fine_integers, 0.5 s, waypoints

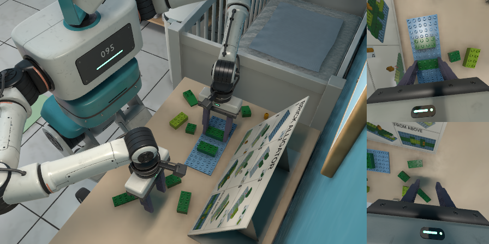R 459 -180 117, 1 0 -100, 21 -98 0, 54. L 425 147 24, 3 -15 -99, -98 -22 0, 63. Base. Camera 799 -419 977, -41 45 -79, 77 64 -4
45899,-17979,11654,-31226,-3328,-160,5446,42510,14743,2405,23690,-19039,1845,6308,0,0,0

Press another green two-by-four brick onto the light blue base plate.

46011,-17966,11653,-31224,-3326,-138,5446,42452,14681,2432,23698,-19043,1783,8617,7,6,2
